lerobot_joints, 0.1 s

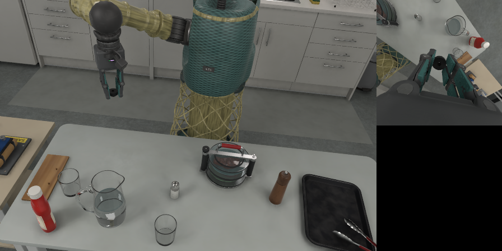R joints 121 34 79 76 112 102 4, 833 -204 503, 1 0 -100, 60 -80 1, 27. Torso joints 565. Base. Camera 1578 203 1071, -75 -15 -65, -26 96 7
{"j1.pos": 120.6, "j2.pos": 34.4, "j3.pos": 79.2, "j4.pos": 75.8, "j5.pos": 112.1, "j6.pos": 102.5, "j7.pos": 4.4, "grip.pos": 24, "t1.pos": 564.6, "forward.pos": 0.0, "left.pos": 0.0, "turn_left.pos": 0.0}

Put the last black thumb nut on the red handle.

{"j1.pos": 122.2, "j2.pos": 31.6, "j3.pos": 79.5, "j4.pos": 78.4, "j5.pos": 115.3, "j6.pos": 102.2, "j7.pos": -1.5, "grip.pos": 0, "t1.pos": 563.7, "forward.pos": 0.0, "left.pos": 0.0, "turn_left.pos": 0.0}
